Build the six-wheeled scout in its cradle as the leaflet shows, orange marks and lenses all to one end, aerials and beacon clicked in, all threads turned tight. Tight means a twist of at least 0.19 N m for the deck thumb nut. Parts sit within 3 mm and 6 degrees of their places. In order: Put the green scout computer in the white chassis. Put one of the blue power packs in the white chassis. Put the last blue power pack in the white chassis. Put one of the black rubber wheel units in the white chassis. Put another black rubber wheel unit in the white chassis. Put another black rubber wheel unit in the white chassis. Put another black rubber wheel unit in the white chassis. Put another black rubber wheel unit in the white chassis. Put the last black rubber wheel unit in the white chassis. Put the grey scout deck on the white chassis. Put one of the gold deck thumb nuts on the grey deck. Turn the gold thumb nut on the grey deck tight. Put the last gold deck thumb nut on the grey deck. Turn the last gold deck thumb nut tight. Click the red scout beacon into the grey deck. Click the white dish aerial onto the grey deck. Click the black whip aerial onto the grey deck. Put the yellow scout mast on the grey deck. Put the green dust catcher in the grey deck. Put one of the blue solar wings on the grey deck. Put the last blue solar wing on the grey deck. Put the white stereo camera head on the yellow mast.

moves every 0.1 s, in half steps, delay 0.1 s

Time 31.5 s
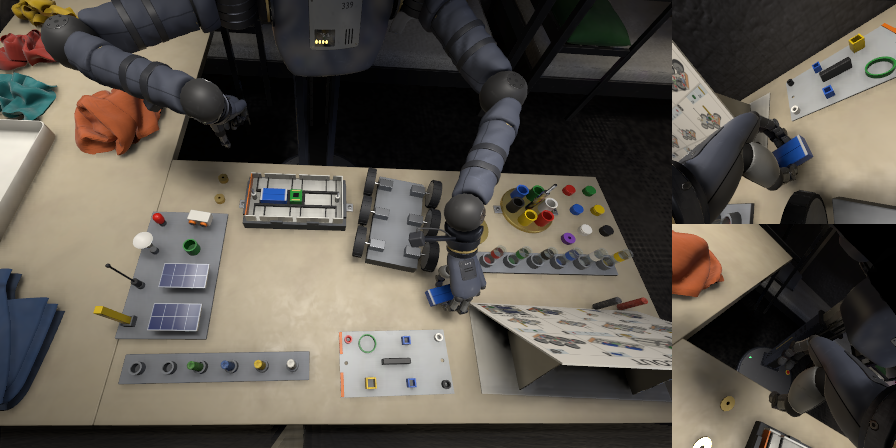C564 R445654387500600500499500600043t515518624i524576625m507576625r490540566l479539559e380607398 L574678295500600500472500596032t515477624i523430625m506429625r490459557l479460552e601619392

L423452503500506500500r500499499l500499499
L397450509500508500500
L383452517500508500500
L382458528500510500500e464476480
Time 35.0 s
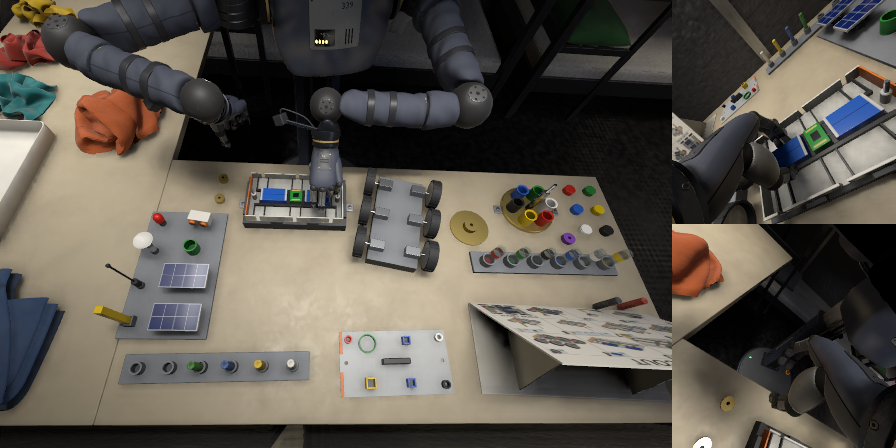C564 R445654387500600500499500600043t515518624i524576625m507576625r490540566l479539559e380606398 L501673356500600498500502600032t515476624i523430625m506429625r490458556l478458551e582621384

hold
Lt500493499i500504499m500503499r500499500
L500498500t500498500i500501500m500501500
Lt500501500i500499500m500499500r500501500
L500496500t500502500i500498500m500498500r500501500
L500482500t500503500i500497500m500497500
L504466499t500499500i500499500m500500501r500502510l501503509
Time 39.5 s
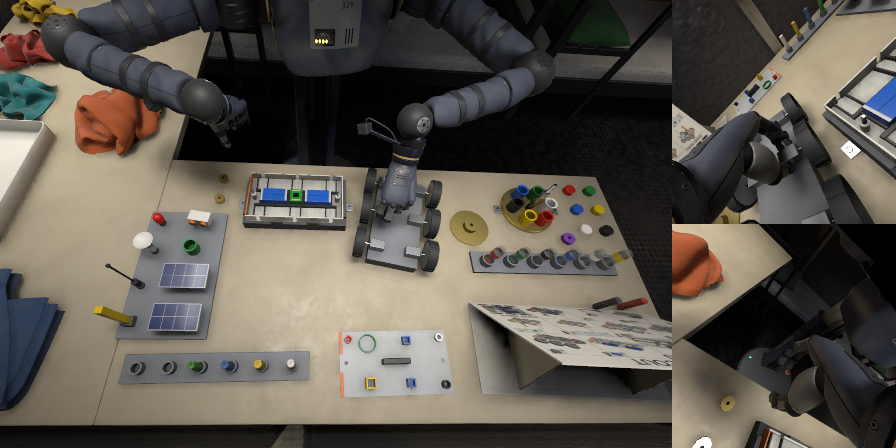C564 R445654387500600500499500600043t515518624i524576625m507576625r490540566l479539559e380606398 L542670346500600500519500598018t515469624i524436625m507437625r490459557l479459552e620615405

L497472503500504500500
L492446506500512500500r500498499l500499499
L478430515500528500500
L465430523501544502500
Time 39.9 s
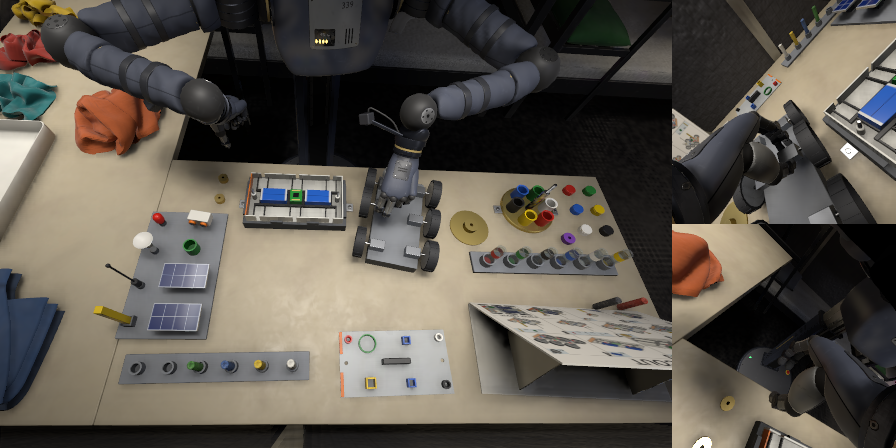C564 R445654387500600500499500600043t515518624i524576625m507576625r490540566l479539559e380606398 L539660348500600500530500595018t515469624i524436625m507437625r490457556l478458551e621611405

L457444527501552502500
L456464528501554502500
L456480528501554502500e494488492
L457490527501554502500e492492491
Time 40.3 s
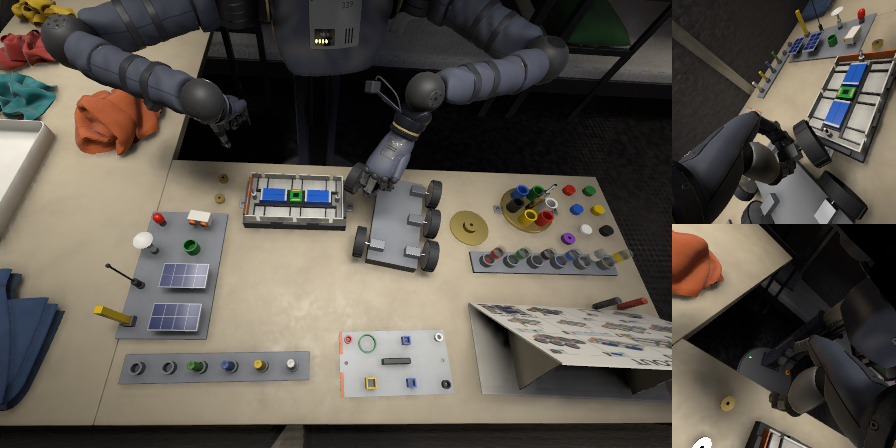C564 R445654387500600500499500600043t515518624i524576625m507576625r490540566l479539559e380606398 L530652354500600501565499576018t515469624i524436625m507437625r490457556l478458551e620606404

L456496528501556502500e486500486
L456502528501556502500e479504481
L456510528501556502500
L457516527501554502500
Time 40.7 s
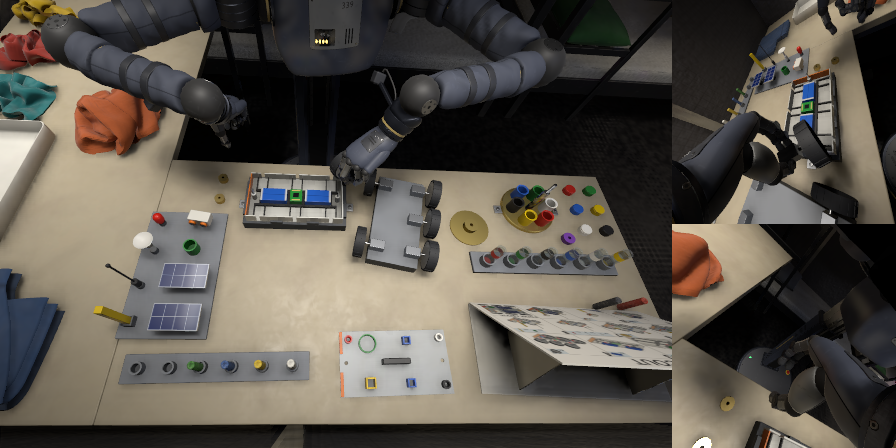C564 R445654387500600500499500600043t515518624i524576625m507576625r490540566l479539559e380607398 L520652360500600502590499543018t515469624i524436625m507437625r490457556l478458551e616607400

L457526527501552502500
L462534526501550502500
L468540521503542500500
L475544517503532500500
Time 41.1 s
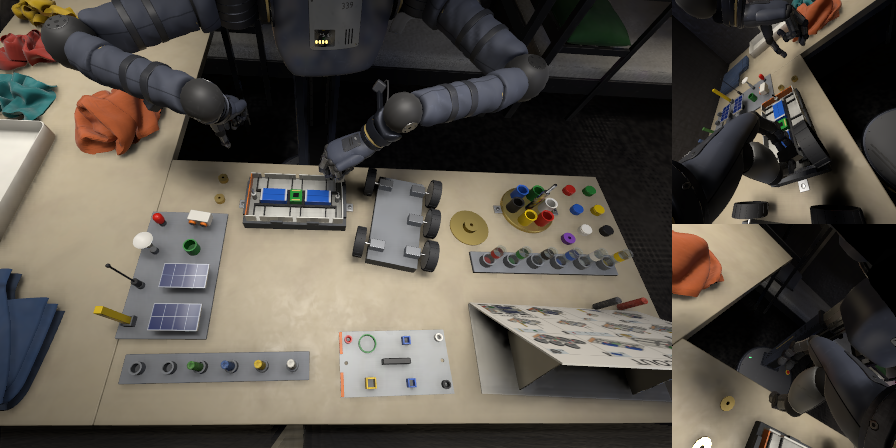C564 R445654387500600500499500600043t515518624i524576625m507576625r490540566l479539559e380607398 L512659365500600504600500507018t515469624i524436625m507437625r490457556l478458551e608613395

L486540511500518500500
L494528505500508500500
L498514501
hold
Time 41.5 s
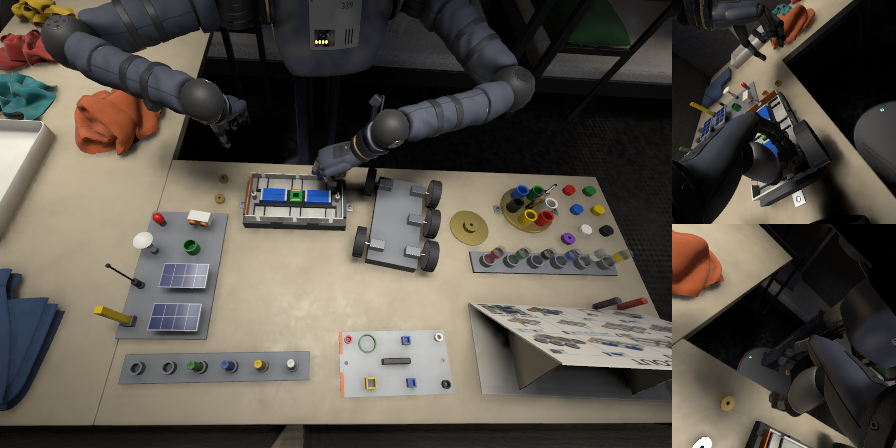C564 R445654387500600500499500600043t515518624i524576625m507576625r490540566l479539559e380607398 L509666367500600504600500498018t515469624i524436625m507437625r490457556l478458551e606617394

hold
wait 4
L500506500
L499514498503502500500
L499516498
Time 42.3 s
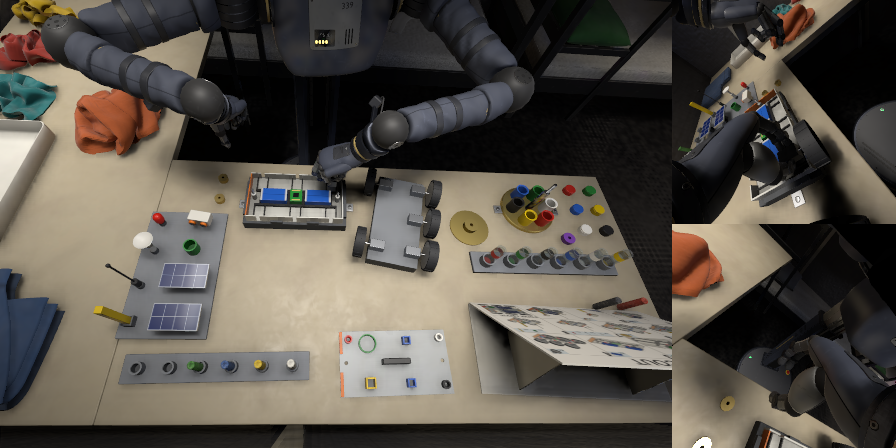C564 R445654387500600500499500600043t515518624i524576625m507576625r490540566l479539559e380607398 L509667367500600504600500498018t515469624i524436625m507437625r490457556l478458551e605619394

L500514500e496500498
L501512502
L501512502
L501514502
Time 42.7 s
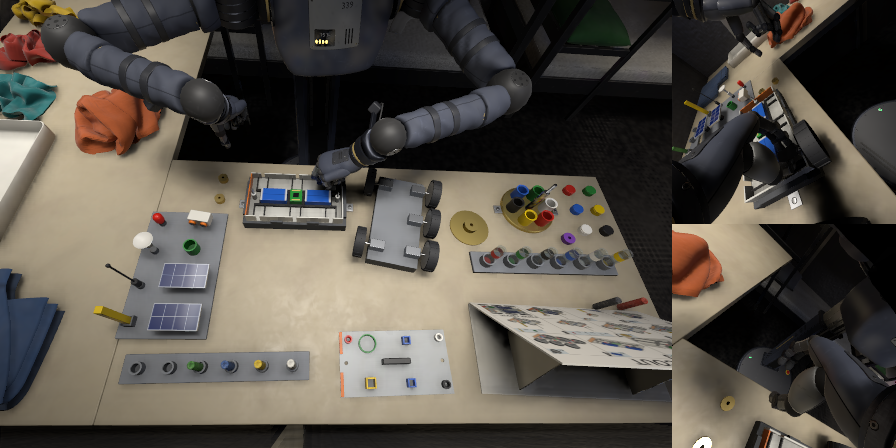C564 R445654387500600500499500600043t515518624i524576625m507576625r490540566l479539559e380606398 L509670367500600505600500498018t515469624i524436625m507437625r490457556l478458551e605620394

L500512500
hold
hold
hold
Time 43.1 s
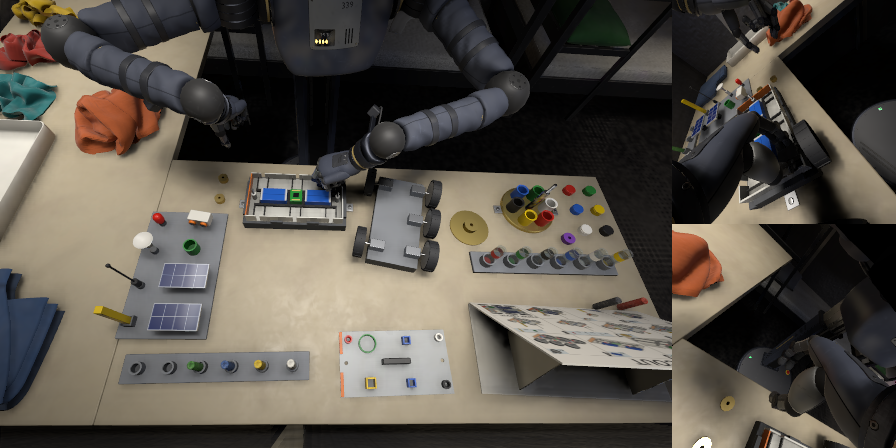C564 R445654387500600500499500600043t515518624i524576625m507576625r490540566l479539559e380606398 L509673367500600505600500498018t515469624i524436625m507437625r490457556l478458551e605621394

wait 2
Lt500495498i500503499m499502499
Lt500499500i500501500m500501500
Lt500501500i500498500m500498500
L500496500t500503500i500497500m501497500
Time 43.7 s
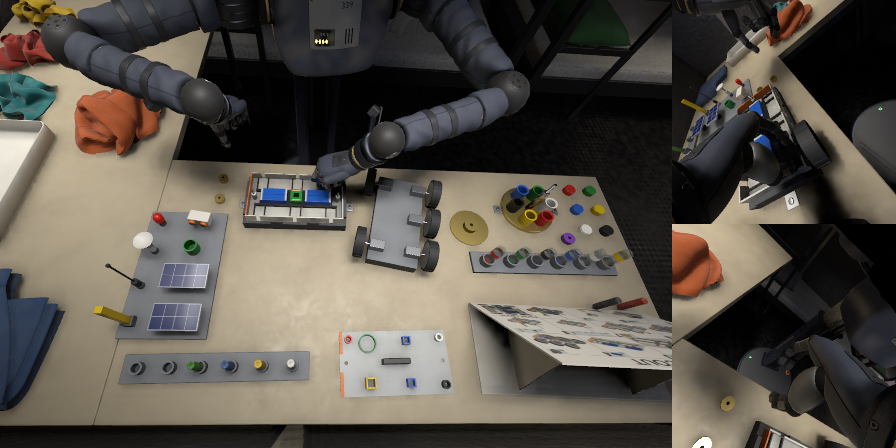C564 R445654387500600500499500600043t515518624i524576625m507576625r490540566l479539559e380606398 L509672367500600505600500498020t515470624i524435626m507436625r490457556l478458551e605620394

L500490500
L500484500
L500478500t500502500m500499500r500501501l500501501
L503472497500498500500m499500500r500500503
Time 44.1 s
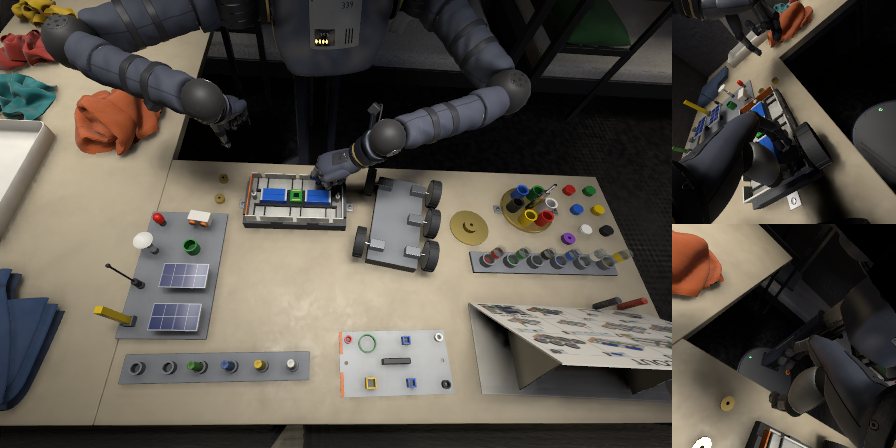C564 R445654387500600500499500600043t515518624i524576625m507576625r490540566l479539559e380606398 L509669367500600505600500498025t515473624i524433625m507433625r490457556l478458551e605619394

L514456486500488500500m499500500r500501505l500502503
L529444472500478500500t500504500i500496500m499496500r500503505l501502506
L546450455497464500500r500502506l501501504
L559464445497454500500r500500503e540464524
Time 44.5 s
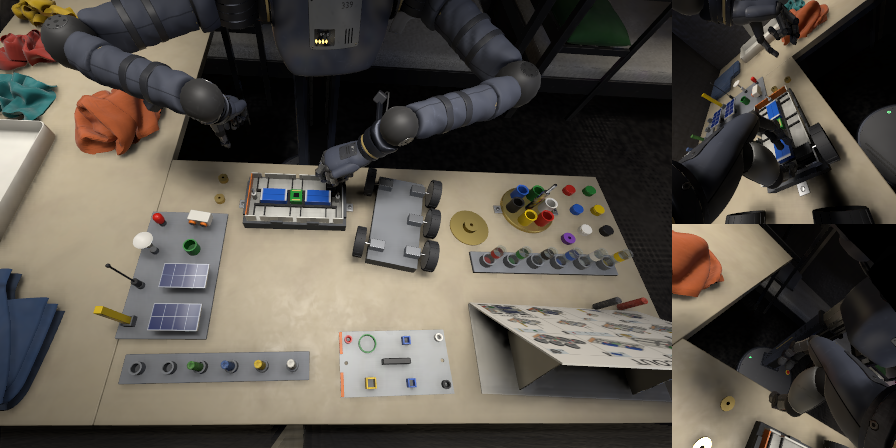C564 R445654387500600500499500600043t515518624i524576625m507576625r490540566l479539559e380606398 L515659361499600504599500514031t515476624i524430625m506430625r490460562l478460556e610613396

L563474442497450500500r500500503l500500502
L565482440499448498500r500500502
L563490442499448498500
L563494442497448500500r500500501l501500501
